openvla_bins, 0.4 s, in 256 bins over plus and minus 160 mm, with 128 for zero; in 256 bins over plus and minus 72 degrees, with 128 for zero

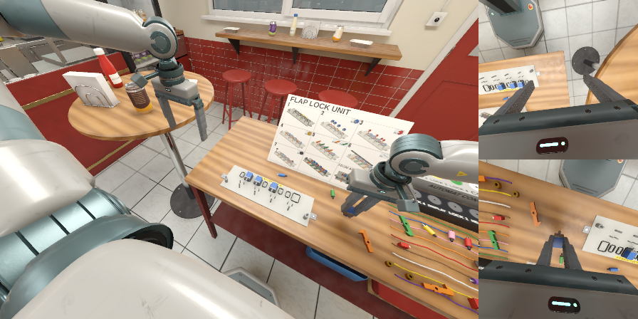R 362 164 522, 1 67 74, -93 -27 25, 23. L -179 -101 553, 0 67 74, -88 -35 32, 128. Base. Camera 574, 0 -67 -74

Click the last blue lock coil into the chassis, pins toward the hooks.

55 102 160 128 133 134 0 128 128 128 128 128 128 255 128 128 128
